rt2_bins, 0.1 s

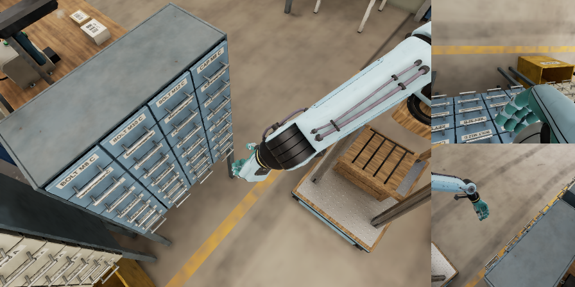R 749 -376 80, -33 -74 -59, 58 33 -74, 30, tips 15 24 124, 21 70 126, 4 70 125, -12 71 122, -28 73 109. Camera 995 -192 736, -28 -37 -88, -68 72 -9

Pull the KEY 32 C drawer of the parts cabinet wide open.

0 129 114 124 119 137 137 171 128 128 128 128 128 128 128 128 128 128 128 128 128 128 128
